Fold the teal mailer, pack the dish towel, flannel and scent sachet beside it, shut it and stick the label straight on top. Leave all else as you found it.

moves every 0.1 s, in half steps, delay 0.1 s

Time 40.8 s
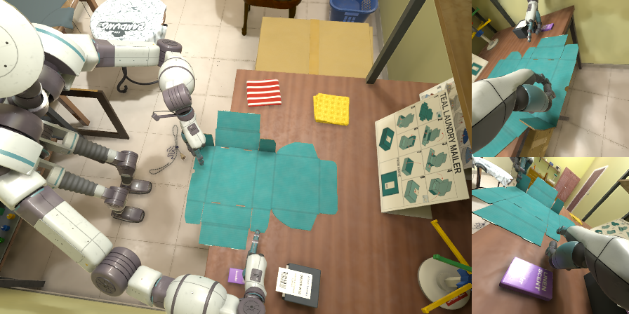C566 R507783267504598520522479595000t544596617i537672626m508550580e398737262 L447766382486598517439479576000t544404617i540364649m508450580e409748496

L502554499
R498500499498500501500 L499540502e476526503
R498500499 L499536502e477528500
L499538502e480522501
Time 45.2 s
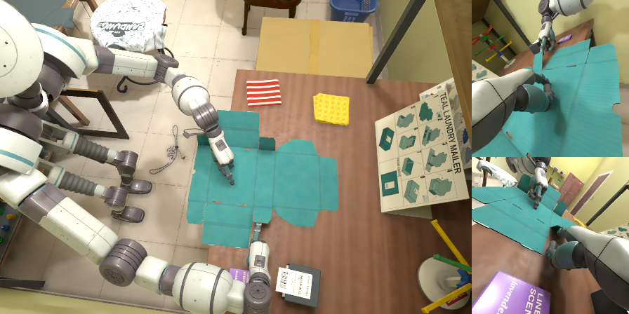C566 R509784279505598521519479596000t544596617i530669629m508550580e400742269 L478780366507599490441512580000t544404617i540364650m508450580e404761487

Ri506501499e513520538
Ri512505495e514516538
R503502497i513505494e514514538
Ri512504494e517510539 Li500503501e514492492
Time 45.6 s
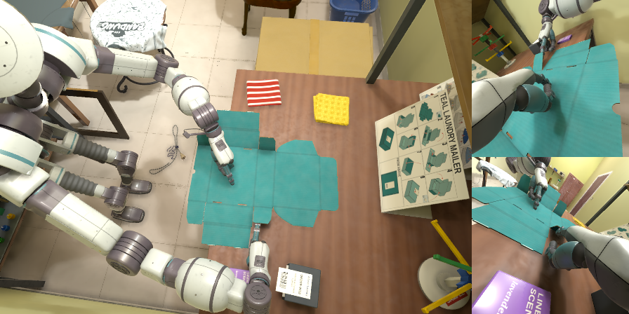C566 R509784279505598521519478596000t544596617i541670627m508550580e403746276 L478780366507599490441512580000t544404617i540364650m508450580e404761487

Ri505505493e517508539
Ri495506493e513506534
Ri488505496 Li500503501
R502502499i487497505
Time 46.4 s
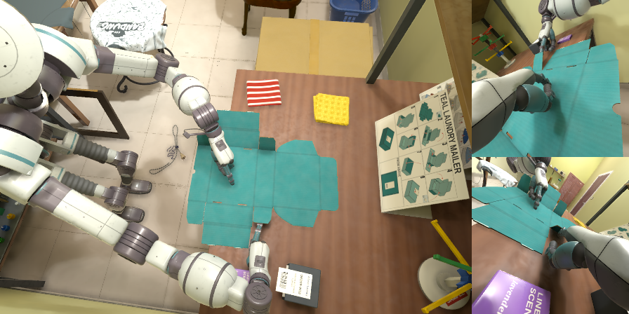C566 R509784279504598521519479596000t544596617i526668629m508550580e405747282 L478780366507599490441512580000t544404617i540364649m508450580e404760488

Ri513501499
Ri513507493
R508490508494504502500i514507492
R520464526483508505500i510508490
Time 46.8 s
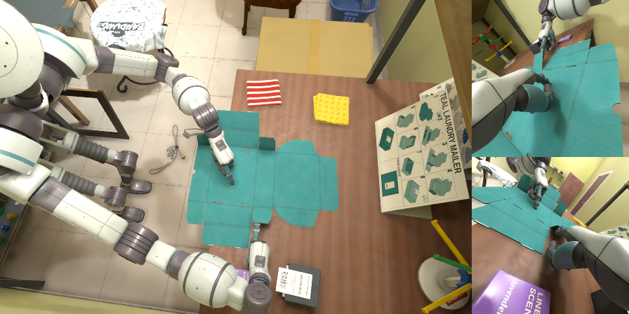C566 R509784279504598519520480596000t544596617i542672625m508550580e405748283 L478780366507599490441512580000t544404617i540364649m508450580e404760488

R521448548477512506500i502507492
R513448561483518505500i491505495 Li500503502
R498466569492524502500i487499502
R489482574498526501500i486492509
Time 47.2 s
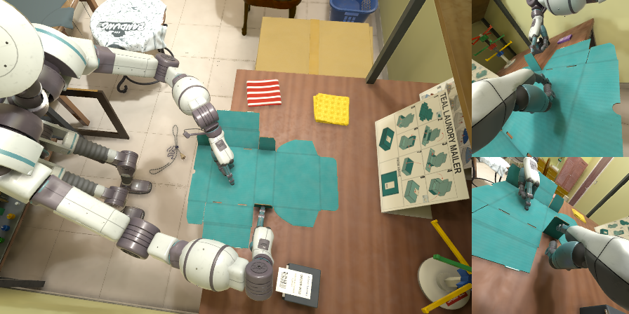C566 R511773290503600506532493594000t544596617i538677620m508550580e405752289 L478780366507599490441512580000t544404617i541364650m508450580e405760488

R489500580497524503500i486490510e467554530
R492514585489520507500i491489510e472540520
R498528577484514509500i500493507e480520501
R502544560486508508500i512499501e489510499
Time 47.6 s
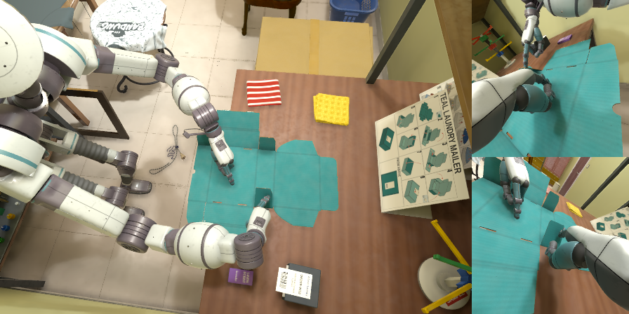C566 R509775307500600498546502589000t544596617i526665632m508550580e400761293 L478780366507599490441512580000t544404617i540364650m508450580e404760488

R503542534491502507500i513505495
R502528514i513505495 Li499503501
R502490491504498499500i513506492
R501452465511498495500i510509490 Li499503501
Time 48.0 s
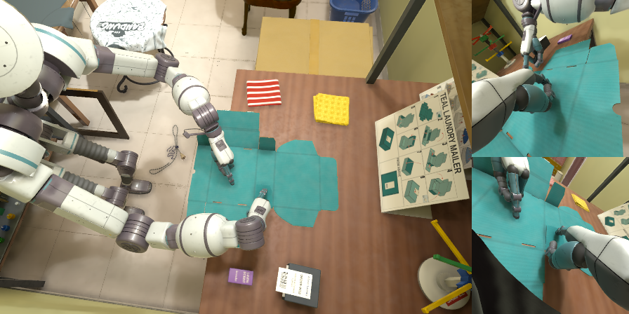C566 R509780311497600495547506588000t544596617i540669628m508550580e399761293 L478780366507599490441512580000t544404617i540364650m508450580e404760488

R503438435518492491500i502510489
R509456412522482490500i492503498
R490482410522486490500i490496505
R448498425519500493500i493495506 Li500504501
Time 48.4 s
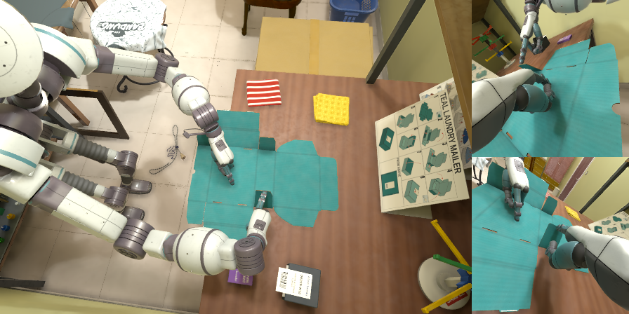C566 R510769298504600507540492591000t544596617i541677620m508550580e400757287 L478780366507599490441512580000t544404617i540363649m508450580e404760488

R412508443513514494500i496495505
R398512453511518495500i497493507
R398516460511516495500i499495505e389568464
R396524470511512495500i501500500e385562465 Li500505502
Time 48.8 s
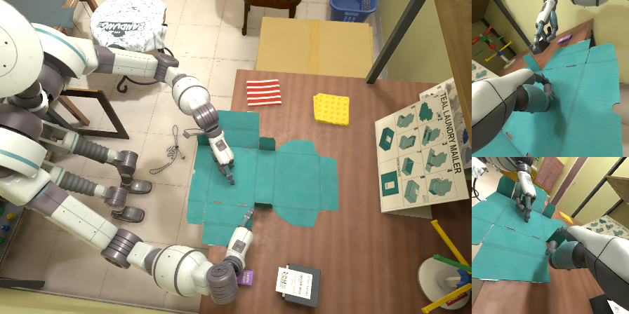C566 R490770286511598518548479585000t544596617i535669628m508550580e380770279 L478780366507599490441512580000t544404617i540363649m508450580e404760488

R394530477509510495500e385560482
R394536485510510497500i501503497e389560504
R395538487510510497500e391556511 Li499506503
R395540487512508497500e391552518
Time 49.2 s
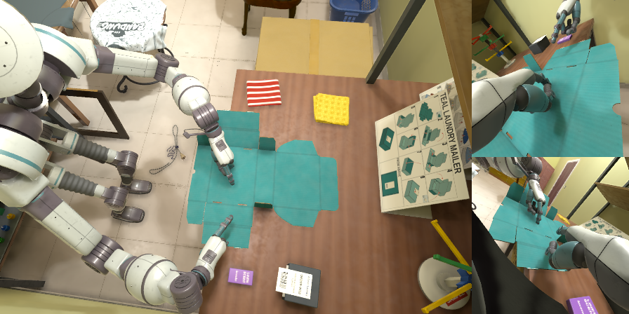C566 R469775282517596523553472580000t544596617i536672626m508550580e357782277 L478780366507599490441512580000t544404617i540364649m508450580e404760488

R394538485509508495500e390548522 Li499505503
R395538487509508495500e391542526
R395538489510508497500e390536530
R395538489510508497500e394532535 Li500503501
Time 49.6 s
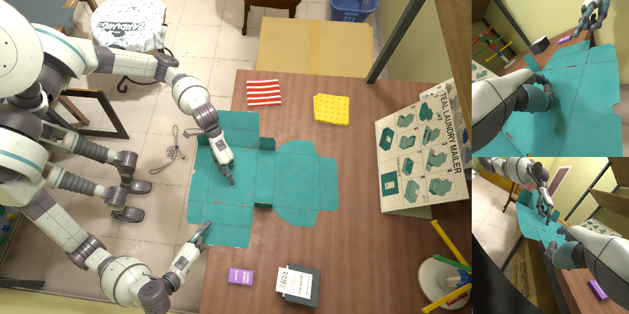C566 R447782279523593528556464575000t544596617i536672625m508550580e334791282 L478780366507599490441512580000t544404617i540364650m508450580e404760488

R406548491509508495500e400528542 Li500505501
R427568497509506495500e412524549 Li500504501
R455588504508504498500e435518549
R487604512506500498500e463516546
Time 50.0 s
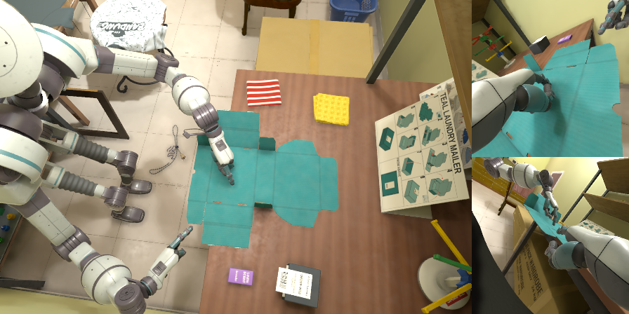C566 R431794279528591532558457570000t544596617i536672625m508550580e316796292 L478780366507599490441512580000t544404617i540364650m508450580e404760488

R508586535504500499500e482514547
R514544573e486514547
R511488578497500503500e474500505
R504444551491500507500e482490464
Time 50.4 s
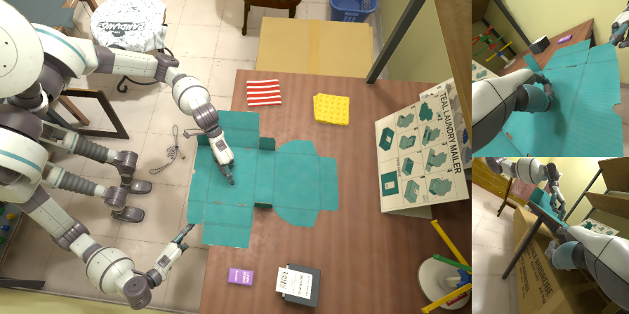C566 R433804291528590533558457569000t544596617i536672625m508550580e312798299 L478780366507599490441512580000t544404617i541364649m508450580e404760488

R500416521488500509500e504484447
R500410515487500512500e526486451
R501412525483500515500e537484453
R500418539480500518500e547482452
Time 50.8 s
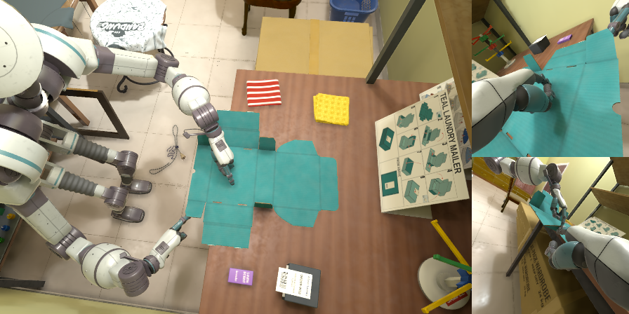C566 R432787295520595523561469573000t544596617i536671626m508550580e315795289 L478780366507599490441512580000t544404617i540364650m508450580e404760488

R504426553478500518500e559480457
R506440567479500520500e565478457
R510462580479498520500i501501499e558468438
R510488589479498520500e549456422 Li499504502
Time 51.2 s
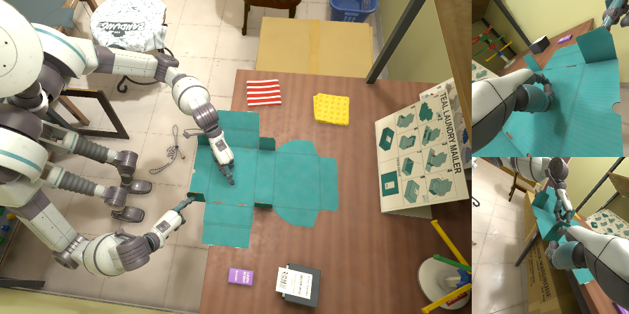C566 R432774308506600507564491576000t544596617i536671626m508550580e328790278 L478780366507599490441512580000t544404617i540364649m508450580e404760488

R509516578482500517500i501501500e539464439
R509540562487500514500
R507542540492500508500
R505524519
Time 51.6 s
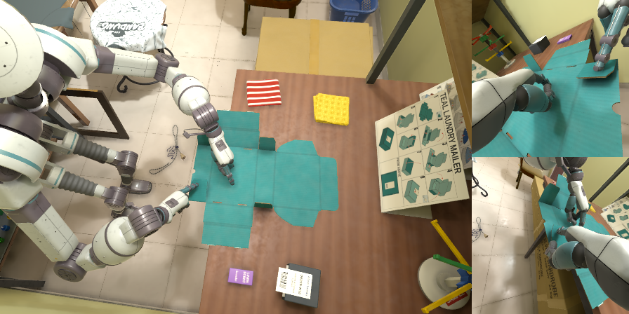C566 R433779320496600495564507576000t544596617i537672626m508550580e335786271 L478780366507599490441512580000t544404617i540364650m508450580e404760488

R501490489503498497500i501503496
R496450464512498491500i501505494
R496436433517498487500i500505494e477490477
R498452409520498484500i499499500e463492479 Li500505501
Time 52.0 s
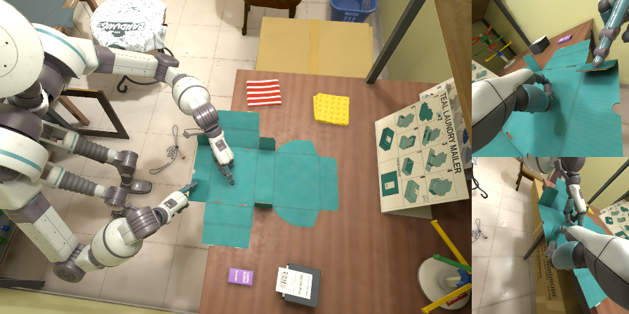C566 R433772314501600501564498577000t544596617i537677621m508550580e332784269 L478780366507599490442512580000t544404617i540364650m508450580e404760488

R511468395517492487500i499496504e474486472
R525470394511486493500e509470458
R538464398505480496500i500498503e538454444
R541462402502478499500e537430415 Li500506502
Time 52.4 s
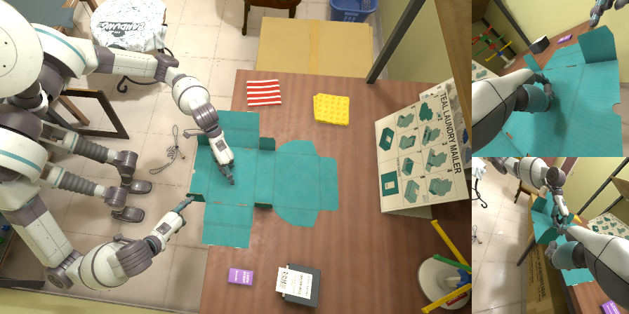C566 R436765297508599510558487581000t544596617i536673624m508550580e330782264 L478780366507599490441512580000t544404617i540364649m508450580e404760488

R533470423502482499500e525436425 Li499506502
R517484458
R506500490 Li499507503
Li499507503
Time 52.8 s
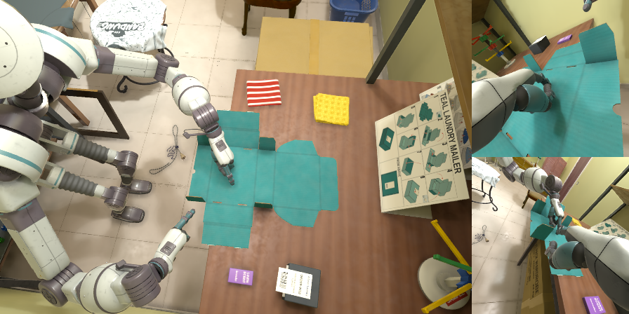C566 R441760284507599513549485586000t544596617i536672626m508550580e336771251 L478780366507599490441512580000t544404617i540364649m508450580e404760488

hold
Li499506503
hold
hold
R504504499
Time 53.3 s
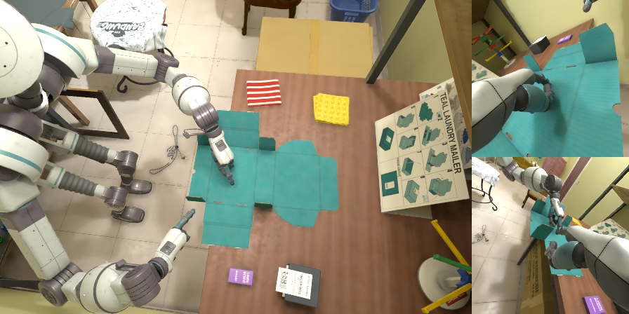C566 R441760284507599512549486586000t544596617i536672626m508550580e336771251 L478780366507599490441512580000t544404617i540364650m508450580e405760488

hold
hold
R502502499
R499508504500502500500 Li500505502
R482534526500510500500
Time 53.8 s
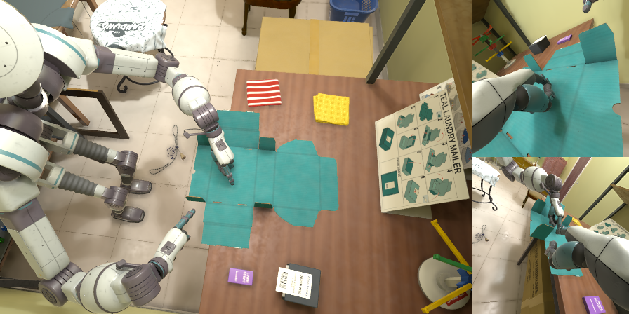C566 R441760284507599512550486586000t544596617i536672626m508550580e335771252 L478780366507599490441512580000t544404617i540364650m508450580e405760488

R464562549500520500500
R454574567499524502500
R458564574499522502500e430546555 Li499505501
R480532584495512504500e479530543
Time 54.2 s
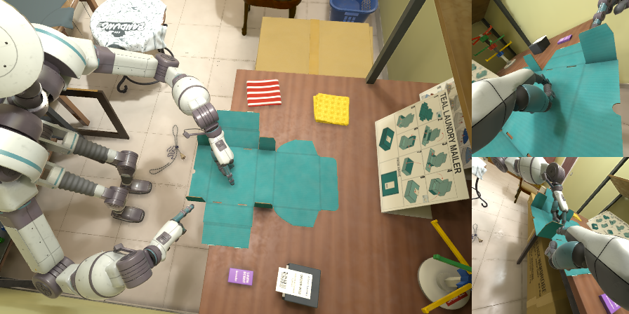C566 R432773296508599510562487577000t544596617i536672626m508550580e320780260 L478780366507599490441512580000t544404617i540364650m508450580e404760488

R501504593489504507500e532514524
R512502596485500512500e565502511
R512520590482500517500i500500499e570504514 Li500506502
R510538568485500514500i500501498
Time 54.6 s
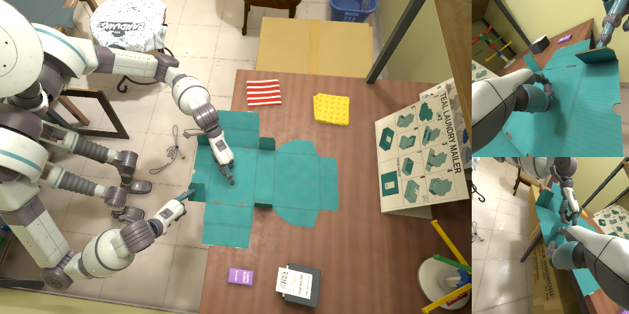C566 R432775315500600499564500577000t544596617i536672626m508550580e330782264 L478780366507599490441512580000t544404617i540364649m508450580e405760488

R508546543490500509500 Li499507503
R503534520i501502498
R502514506 Li499507503
Ri502499502 Li499506503
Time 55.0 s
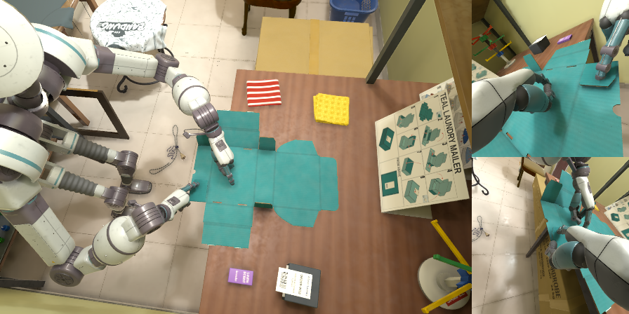C566 R433781321496600495564506576000t544596617i536673624m508550580e332783267 L478780366507599490441512580000t544404617i540364649m508450580e405760488

R503498495i502496505
R500464479505500496500i502495505
R497432457510500491500i502497503e498486478
R493428429513498488500i501500500e482484472
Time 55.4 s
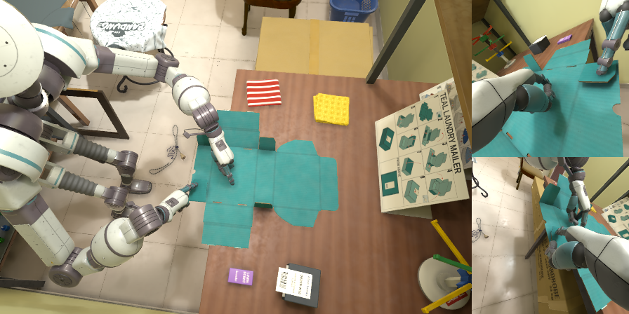C566 R433774317500600499565501576000t544596617i538669629m508550580e332782265 L478780366507599490441512580000t544404617i540364650m508450580e404760488

R494444419514500490500i499503497e476484473 L501518502i499506502
R510446452507504496500e511482478 L507506511510502506500
R529442500499508502500i498502498e563480487 L516486520510506506500
R553450543492514508500e604480502 L531456537509510504500
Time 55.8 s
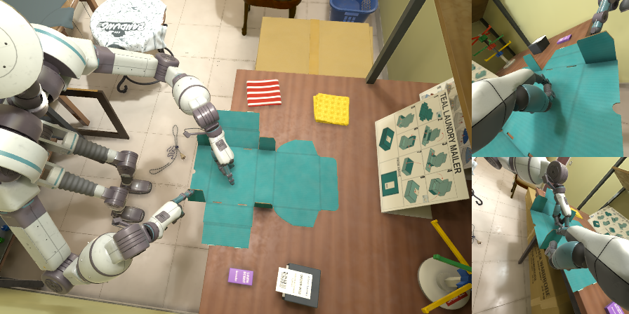C566 R434762308504600504566494575000t544596617i537671626m508550580e334778260 L479779368505600492443510582000t544404617i540365650m508450580e406759488

R569464562491520511500i500501499e613466496 L541426551505514503500
R574476565489522511500e610456493 L544412554502516501500i500497499
R572484557489520511500e604460502 L548418555501518502500i501495498
R565500548492514508500e587460499 L560434554500522500500
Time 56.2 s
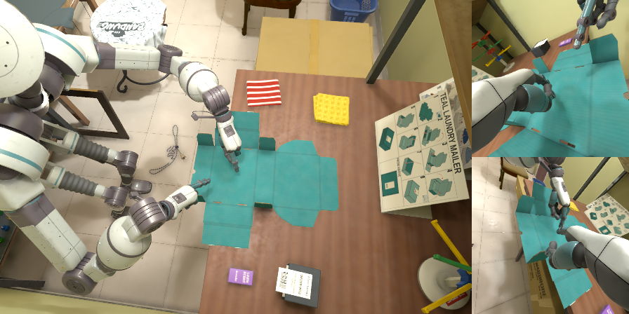C566 R448756320495600496576506565000t544596617i537672625m508550580e358771261 L488763378504600493452508588000t544404617i540366651m508450580e412747493

R558514538492508508500e565466497 L578448557498524501500
R551524527492504508500e552476507 L586460557496526499500
R548526524494502508500e546490525 L590462556494526500500i500499500
R546530523494500508500 L590468556496526499500
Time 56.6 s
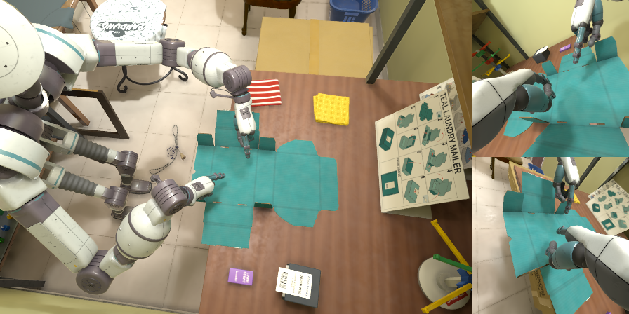C566 R459760327488599491578515561000t544596617i537672625m508550580e370765262 L504754390503599490469510595000t544404617i540364650m508450580e419739492

R548530522494500508500 L590468556495526497500
R545532519494500508500 L586476557495526497500
R538536519493500506500 L582486563495524497500
R526546512 L566508567493520498500
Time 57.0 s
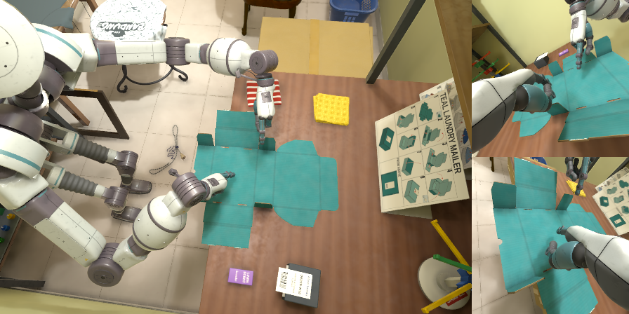C566 R468767331481597486577523560000t544596617i537672625m508550580e379764268 L522748402501599485488515598000t544404617i540364650m508450580e427731485

R514552506498498501500 L552530569491514498500
R506552500500500500500 L535550561491508498500
R504546499 L526556549493504498500
R502534499 L514562529496502499500
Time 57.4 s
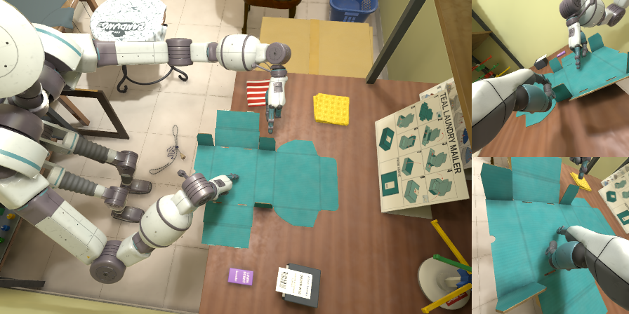C566 R470777331481597485576525560000t544596617i537672625m508550580e376767270 L530757414500598478495522597000t544404617i540364650m508450580e429731483

R500522500 L503564510498498499500
R498518501i499499501 L493560481500492500500
R500516500i499498502 L485548461502484499500
Ri499496503 L478520435508478500500e476528517
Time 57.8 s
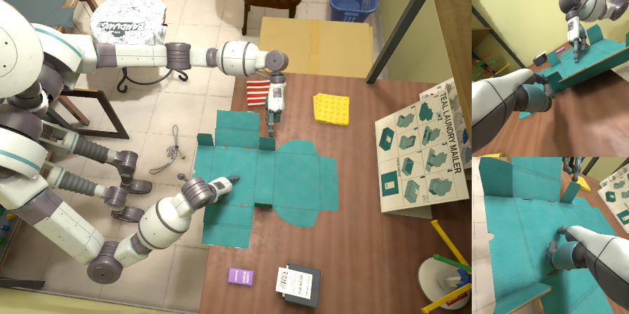C566 R470779331483598487577521560000t544596617i536673624m508550580e374768269 L529768412502597477491523597000t544404617i540364650m508450580e425738482

Ri499495504 L471504419513472503500
Ri499495504 L473506410518476503500
Ri500496505 L478528411522482504500i500499499
Ri500495506 L487544431520490505500
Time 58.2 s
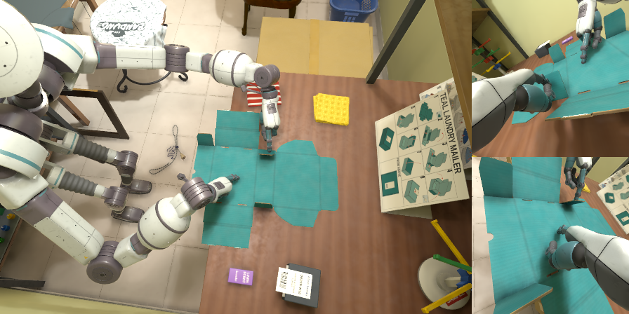C566 R470779332484598487577520560000t544596617i536672625m508550580e374768269 L524771395502599490474510596000t544404617i540364650m508450580e424740481

Ri501495506 L496548455513496503500
L501534481
hold
Ri500497503 L500512500502500501500
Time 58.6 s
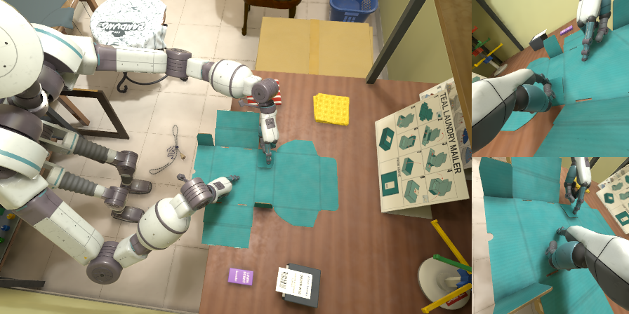C566 R470779332484598488577520561000t544596617i536672626m508550580e373769269 L523776390502600495472505596000t544404617i540363649m508450580e425741477

Ri502502498 L501504502i500501501
Ri502505494 L503472518498502499500
Ri502505494 L507436542489504497500
Ri501505494 L520426573482512497500i500501500
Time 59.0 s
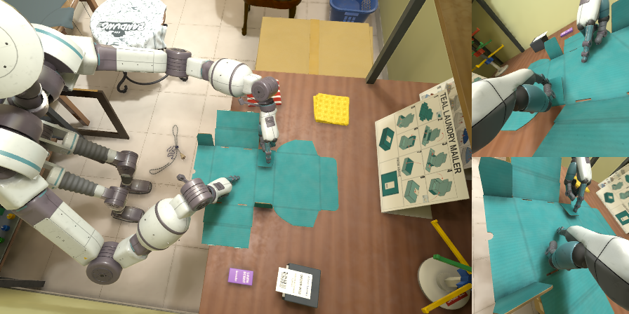C566 R470779331484598488577520560000t544596617i538674624m508550580e373769269 L524770393503600491473509596000t544404617i540364650m508450580e425740480

R501508502i499505494 L523444585482518497500e502472531
R502498499i499505494 L508452552
R502482493i498505493 L480446503500500500500
R498460486 L442460464507486502500
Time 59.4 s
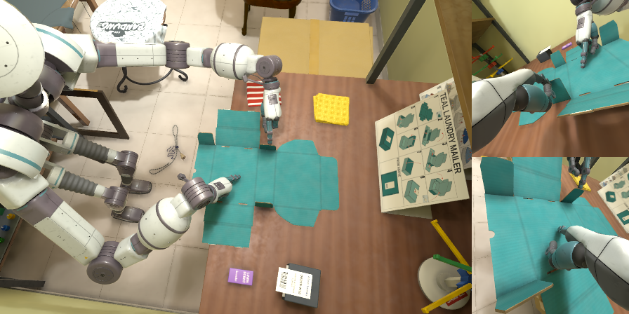C566 R470778331482597486577523560000t544596617i536679618m508550580e375768269 L525758403503599484480517597000t544404617i540365650m508450580e424736486

R496438478i500499501 L417482448509476504500
R496428478i501498503 L403500442510470506500
R499428475500500500500i501498502 L405504441509470504500
R502436468501500498500i501498502e512456459 L410518438507474504500
